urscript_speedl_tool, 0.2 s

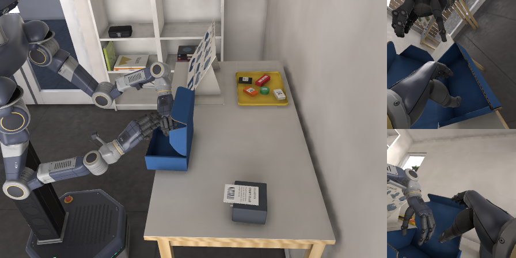R -190 779 934, 70 35 62, 42 -91 4, 96, tips 15 -12 123, 21 103 125, 4 106 125, -12 104 122, -24 96 106. L -144 885 1052, 19 98 -4, 4 4 100, 64, tips 15 -9 124, 21 -87 126, 4 -90 125, -13 -94 121, -27 -94 107. Base. Camera 1768, -3 65 76, 100 5 0

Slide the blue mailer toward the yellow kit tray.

speedl(in_tool([-0.023, -0.024, -0.020, 0.54, -0.03, -0.46]), a=5) # right
rq_move(0) # right
set_thumb([0.000, 0.000, 0.000]) # right
set_index([0.000, 0.000, 0.000]) # right
set_middle([0.000, 0.000, 0.000]) # right
set_ring([0.000, 0.000, 0.000]) # right
set_little([-0.008, 0.005, -0.002]) # right
speedl(in_tool([-0.026, 0.063, -0.098, 0.21, 0.00, -0.16]), a=5) # left
rq_move(129) # left
set_thumb([0.001, -0.020, -0.001]) # left
set_index([0.000, 0.038, 0.000]) # left
set_middle([0.000, 0.033, -0.003]) # left
set_ring([0.000, 0.044, 0.001]) # left
set_little([-0.001, 0.048, 0.002]) # left
set_base([0.000, 0.000, 0.00])
